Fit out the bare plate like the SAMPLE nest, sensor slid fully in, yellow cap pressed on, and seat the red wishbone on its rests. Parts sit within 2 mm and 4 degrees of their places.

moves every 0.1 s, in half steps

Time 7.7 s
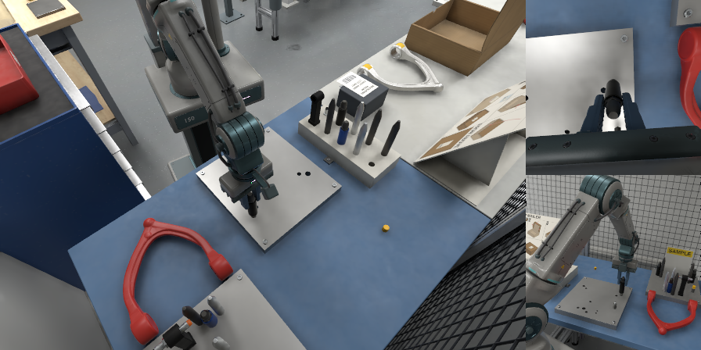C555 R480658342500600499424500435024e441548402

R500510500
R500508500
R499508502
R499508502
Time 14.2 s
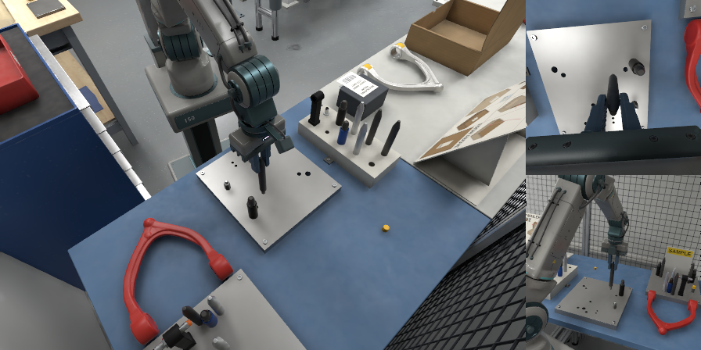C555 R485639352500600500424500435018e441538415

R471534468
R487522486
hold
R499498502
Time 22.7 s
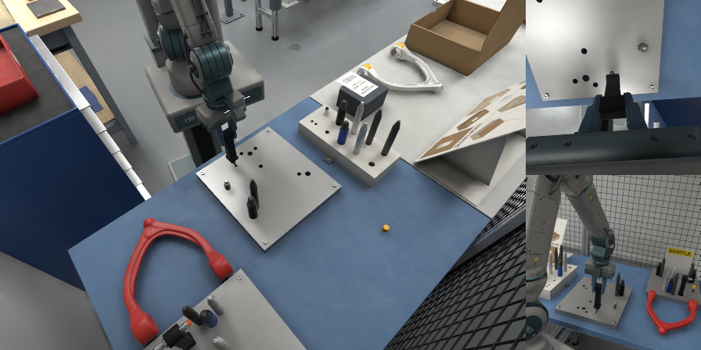C555 R464648384500600501424500435028e434527440

hold
hold
R502500501
R504502501
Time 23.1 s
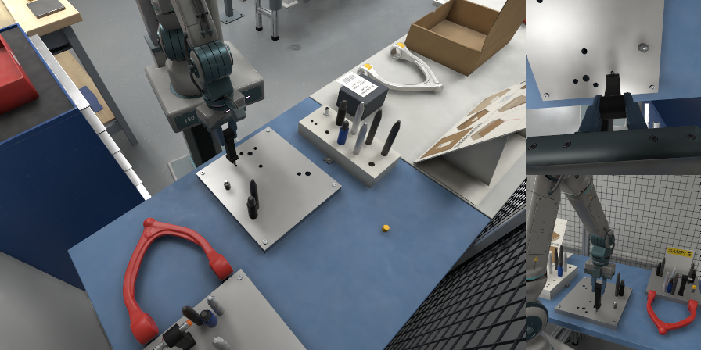C555 R464648384500600500424500435028e435527440

R503506503
R501508502
R499508502
R500506500
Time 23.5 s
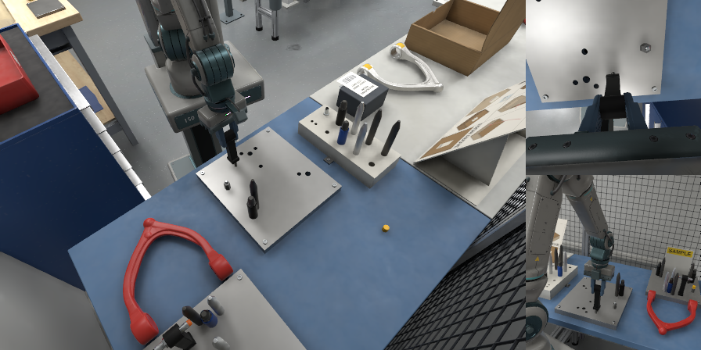C555 R465650385500600500424500435028e435528438

R500506500
R500506500
R500508500
R500508500
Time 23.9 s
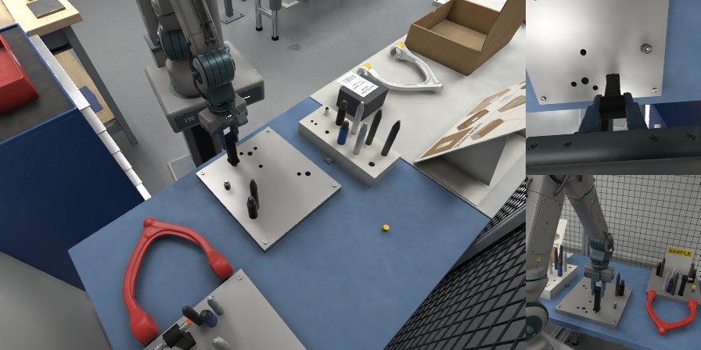C555 R465652384500600500424500435028e435528437

R500508500
R500506500
R500506500
R500506500
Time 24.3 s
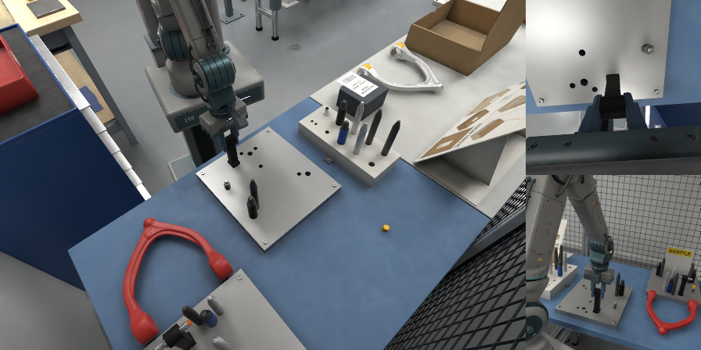C555 R465654384500600500424500435028e436529435

R500506500
hold
hold
R502502501500500500513
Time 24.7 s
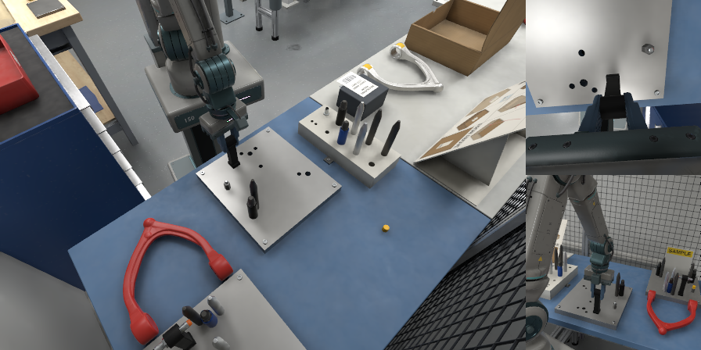C555 R465655384500600500424500435028e436529434

hold
hold
hold
R498488501
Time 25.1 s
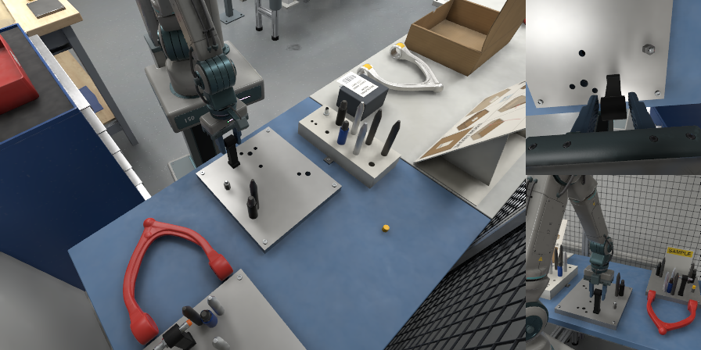C555 R465655385500600500424500435041e436529434

R498458501
R506428502
R520410503
R542414507
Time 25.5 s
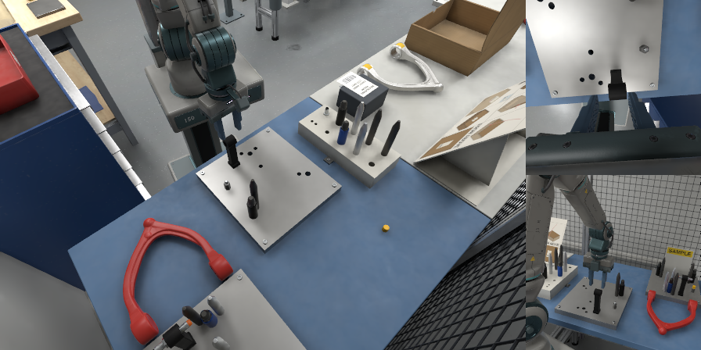C555 R467641385500600500424500435041e434526444

R574444511500500500500
R597474516
R609494517
R609502517500500500497
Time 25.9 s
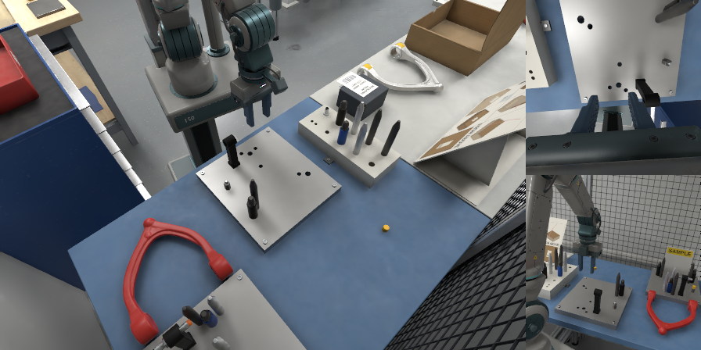C555 R486633388500600500424500435041e438527444

R611504517501500498497
R612504515
R609504517e544524452
R609504517
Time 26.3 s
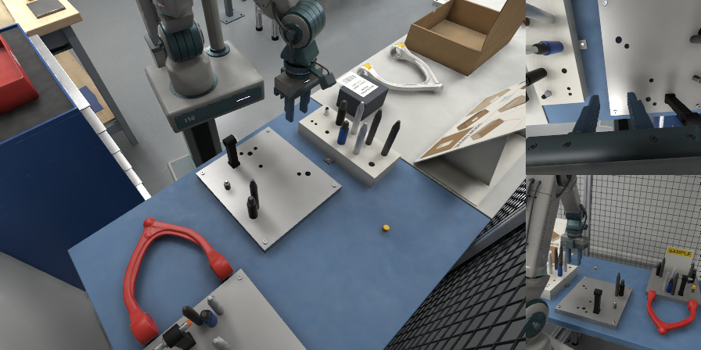C555 R513634392500600500424500435038e447531434

R608504514
R609506517
R607514516
R598530514
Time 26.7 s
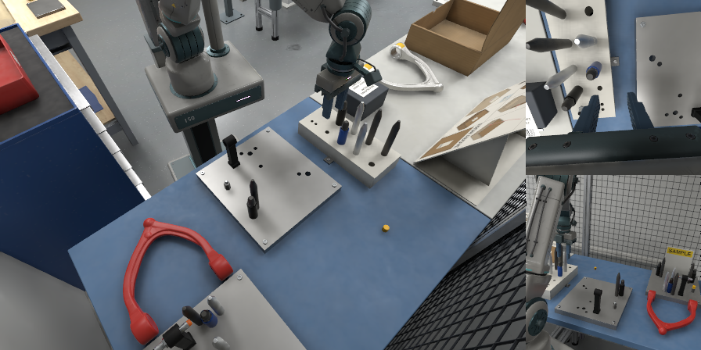C555 R536637395500600500424500435038e461538426

R572562509
R544584506
R518580503
R504560501
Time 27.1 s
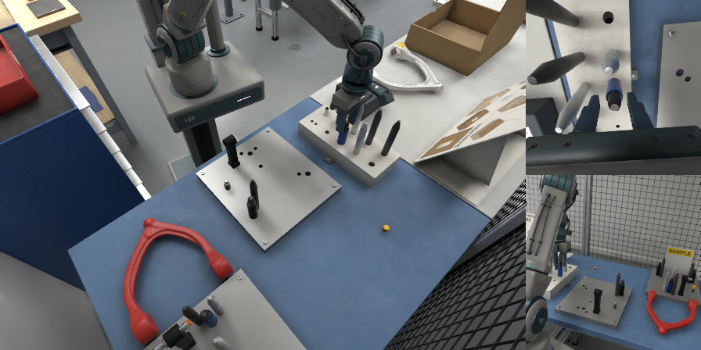C555 R544653396500600500424500435038e473547421

R498530499
hold
hold
hold
R498500499
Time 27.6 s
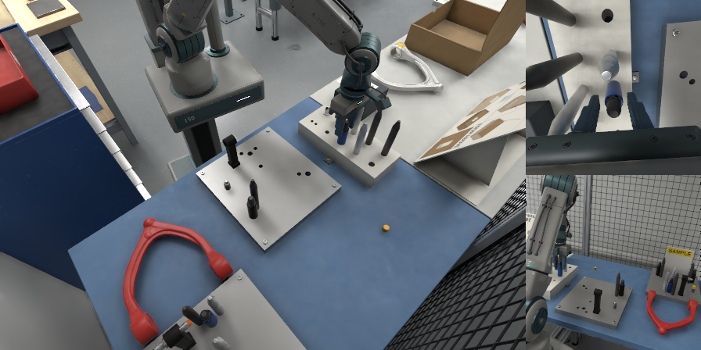C555 R544655396500600500424500435038e474548420

R496500501500500500462
hold
R498498499
hold
R500494500
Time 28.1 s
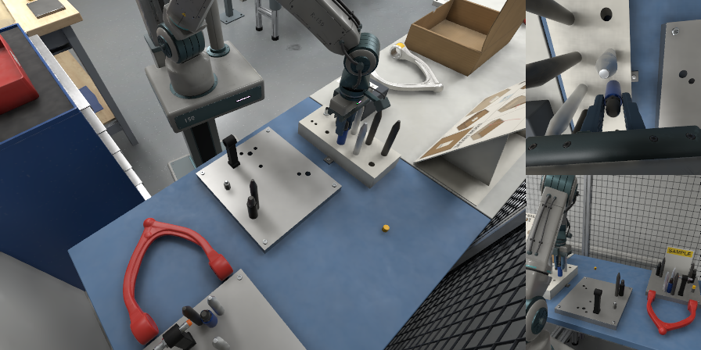C555 R544655396500600500424500435024e474548420

R500470500
R498442499
R492418500
R479410501
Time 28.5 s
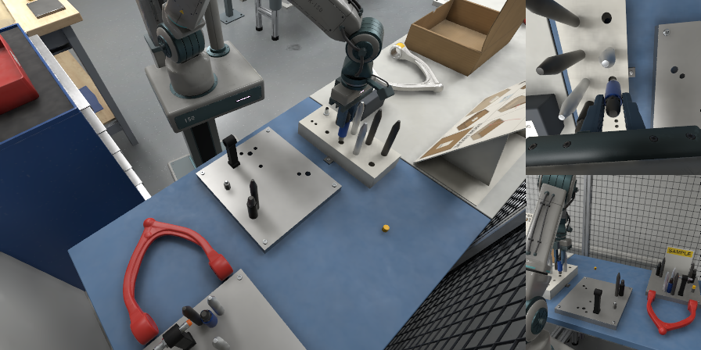C555 R543645396500600500424500435024e470544423

R451434499
R422468498
R408498496
R404516497
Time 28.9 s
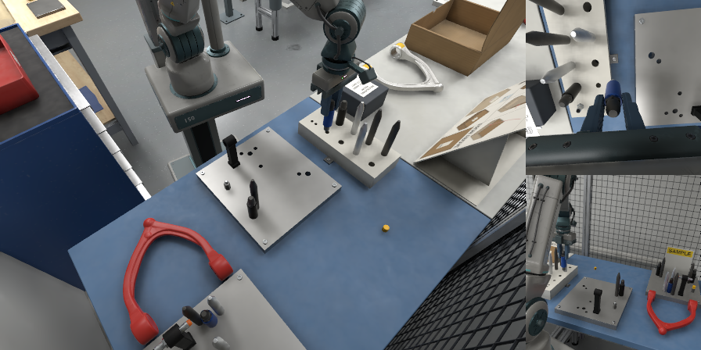C555 R531636396501600500424500435024e458536429

R404524497
R402524497
R402524497
R404526497
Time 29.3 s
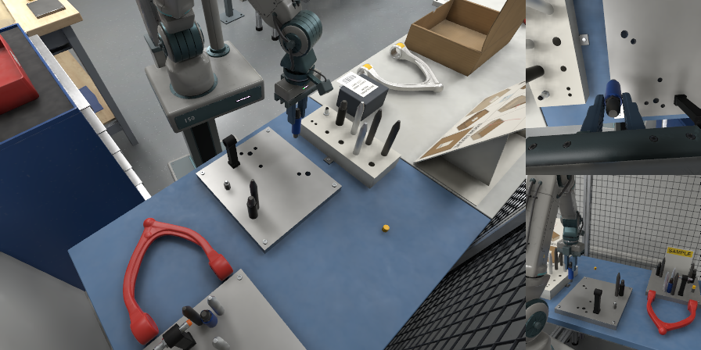C555 R507642395501600500424501435024e448531434

R404526497
R402524495
R404522495
R410524497
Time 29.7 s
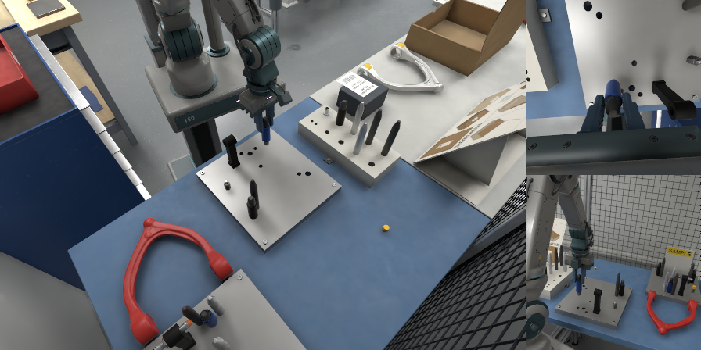C555 R489647394501600500424501435024e440528439

R430532498
R457536499
R482524499
hold
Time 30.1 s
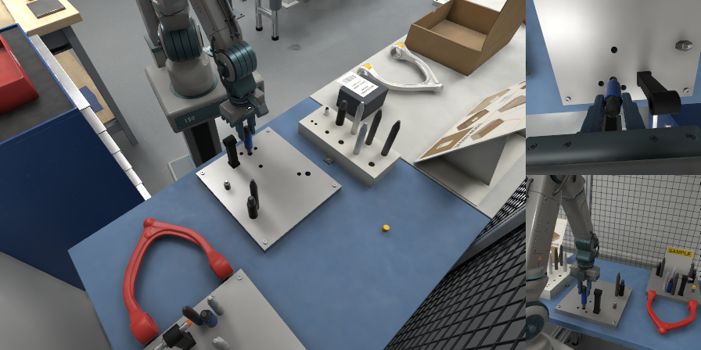C555 R476655394501600500424500435024e439529437

hold
hold
hold
R502502501
R502506499
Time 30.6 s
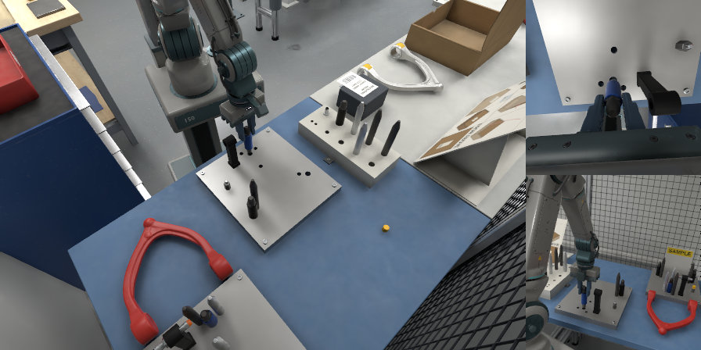C555 R476655394500600500424500435024e439529437

R502508499
R500508500
R499508502
R500508500
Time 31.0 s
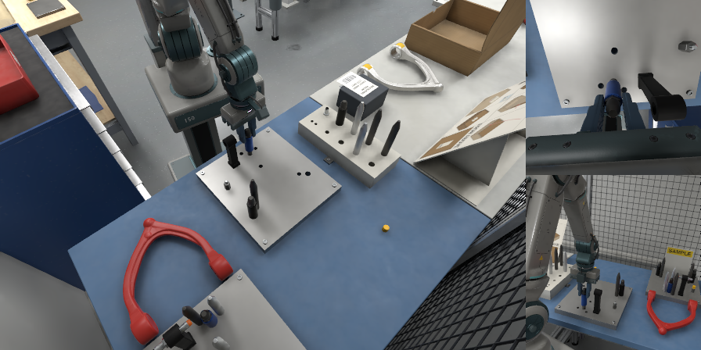C555 R476657394500600500424500435024e440529435

R500508500
R500508500e499504487
R500508500e497504487
R500508500
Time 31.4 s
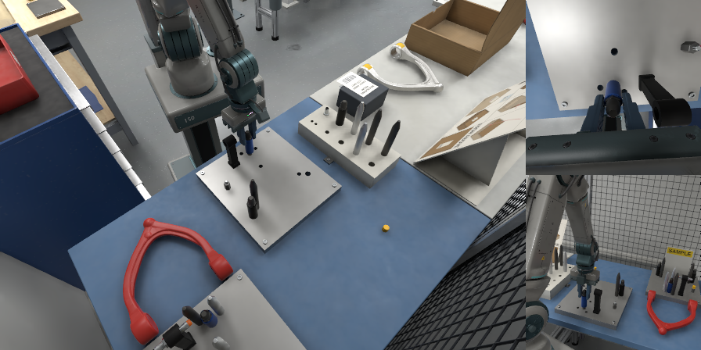C555 R476659394500600500424500435024e440530432

R500508500
R500508500
R500508500
R500508500
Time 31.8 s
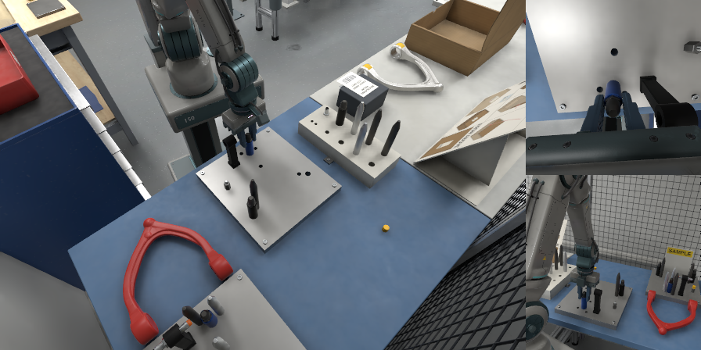C555 R476661394500600500424500435024e440531431

hold
R500500500
hold
hold
R500500500500500500513
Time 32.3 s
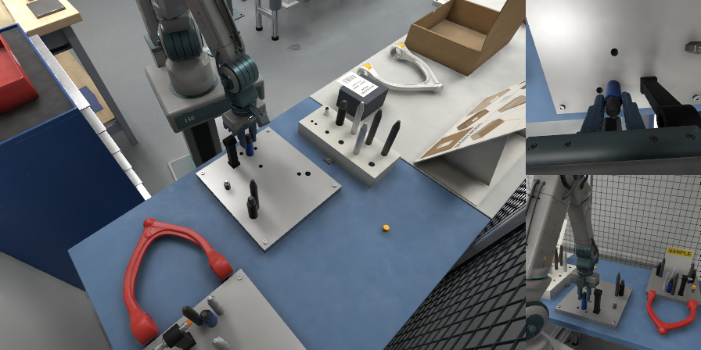C555 R476662394500600500424500435025e441531430

hold
hold
hold
R500486500
R500456500
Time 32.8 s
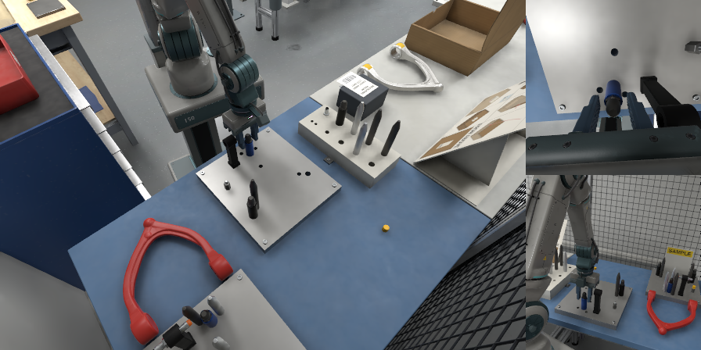C555 R476661394500600500424500435037e440531431

R510430501
R527416499
R551422495
R576442493
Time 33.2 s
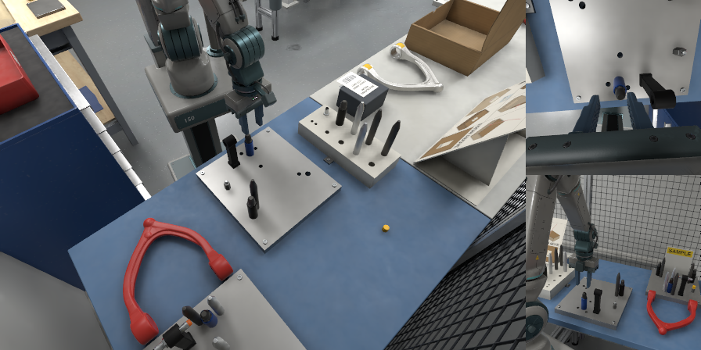C555 R482645393500600500424500435037e438527442

R594464490500500500497
R601476487
R603478488
R602478490
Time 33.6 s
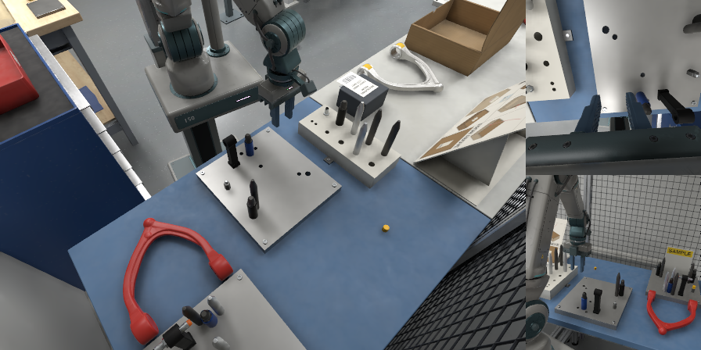C555 R503638391500600500424500435034e445530435

R600480489
R600480489500500500500
R600480489500500500497
R602480490
